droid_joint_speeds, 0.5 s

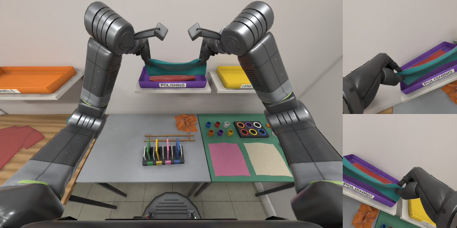R joints 75 27 -40 111 34 -99 49, 539 -122 511, 40 10 -91, 91 0 40, 0, tips 16 38 125, 17 53 126, 6 45 62, -10 43 56, -22 42 51. L joints 69 13 -30 109 20 -107 39, 539 91 512, 40 -10 -91, -91 0 -40, 0, tips 16 -38 125, 18 -52 126, 7 -45 63, -10 -43 56, -22 -42 51. Torso joints 391. Base. Head 0 47. Camera 73 -1 703, 68 0 -73, 0 -100 0

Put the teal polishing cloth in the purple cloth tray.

[-0.01, -0.09, -0.07, -0.34, -0.18, 0.39, -0.13, 1.00, 0.000, 0.000, 0.000, 0.000, 0.000, 0.000, 0.000, 0.000, 0.000, 0.000, 0.000, 0.000, 0.000, 0.000, 0.000, -0.03, 0.03, -0.01, -0.30, -0.09, 0.46, -0.10, 1.00, 0.000, 0.000, 0.000, 0.000, 0.000, 0.000, 0.000, 0.000, 0.000, 0.000, 0.000, 0.000, 0.000, 0.000, 0.000, -0.003, 0.000, 0.000, 0.000, 0.00, 0.00]
